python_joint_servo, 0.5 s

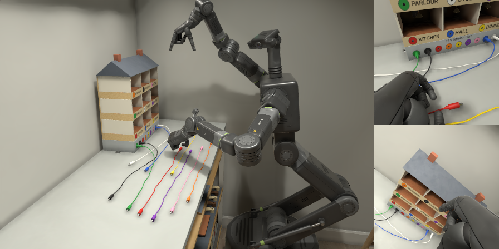R joints 136 -16 -47 34 53 -114 43, 498 83 497, -1 0 -100, 100 0 -1, 72, tips 15 -12 123, 15 106 124, 6 44 74, -10 40 66, -21 39 60. L joints 47 65 -45 118 65 -49 55, 490 204 34, -1 -53 -85, -100 2 0, 11, tips 17 -29 106, 17 -66 108, 7 -44 74, -10 -40 66, -21 -40 59. Torso joints 200. Base. Camera 156 1629 602, 19 -94 -30, -98 -20 -1
right.servo_j([2.377, -0.287, -0.818, 0.596, 0.931, -1.982, 0.756])
right.gripper.move(0.072)
right.move_thumb(0.015, -0.012, 0.123)
right.move_index(0.015, 0.106, 0.124)
right.move_middle(0.006, 0.044, 0.074)
right.move_ring(-0.010, 0.040, 0.066)
right.move_little(-0.021, 0.039, 0.060)
left.servo_j([0.821, 1.137, -0.779, 2.056, 1.136, -0.864, 0.967])
left.gripper.move(0.011)
left.move_thumb(0.017, -0.029, 0.106)
left.move_index(0.017, -0.066, 0.108)
left.move_middle(0.007, -0.044, 0.074)
left.move_ring(-0.010, -0.040, 0.066)
left.move_little(-0.021, -0.040, 0.059)
torso.move(0.200)
base.move(0.000, 0.000, 0.000)

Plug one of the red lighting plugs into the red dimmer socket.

right.servo_j([2.377, -0.287, -0.818, 0.595, 0.931, -1.982, 0.755])
right.move_middle(0.006, 0.044, 0.075)
left.servo_j([0.821, 1.033, -0.824, 2.010, 1.093, -0.861, 0.904])
left.move_index(0.017, -0.065, 0.108)
